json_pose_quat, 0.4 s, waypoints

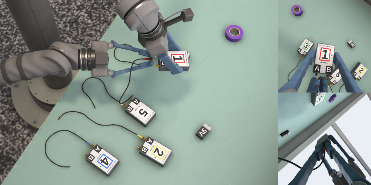R 580 60 169, 65 76 -8, -63 60 50, 7. L 632 111 174, 28 32 -91, 75 -66 0, 53. Camera 952 -343 1081, -31 31 -90, 69 72 1
{"right": {"position": [0.580, 0.060, 0.169], "rotation": [0.523, -0.124, 0.724, 0.432], "gripper": 0.007}, "left": {"position": [0.632, 0.111, 0.174], "rotation": [0.089, -0.889, -0.403, -0.198], "gripper": 0.053}}

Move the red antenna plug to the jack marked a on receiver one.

{"right": {"position": [0.575, 0.068, 0.169], "gripper": 0.000}, "left": {"gripper": 0.044}}
